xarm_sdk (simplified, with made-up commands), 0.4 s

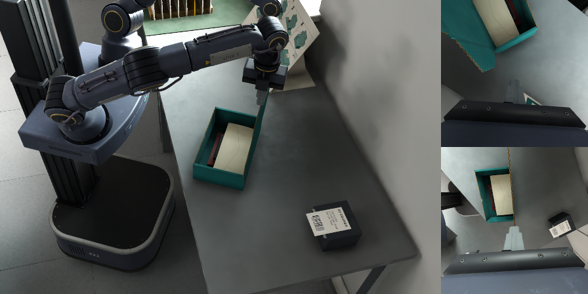R 585 -61 1099, 0 0 -100, 100 0 0, 0. L 539 239 961, 0 -16 -99, -85 52 -8, 0. Base. Camera 676 -1003 2037, -13 62 -78, 97 26 4
right.set_servo_cartesian([585.3, -60.9, 1099.5, -179.8, 0.1, 90.1])
right.set_gripper_position(0)
left.set_servo_cartesian([539.4, 238.6, 961.4, -175.1, -7.7, -122.0])
left.set_gripper_position(0)
base.move(0.0, 0.0, 0.0)

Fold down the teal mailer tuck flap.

right.set_servo_cartesian([585.1, -62.8, 1094.0, -179.8, 0.0, 90.1])
right.set_gripper_position(1)
left.set_servo_cartesian([539.4, 237.7, 961.7, -175.1, -7.6, -122.0])
base.move(-0.5, -0.6, 0.0)
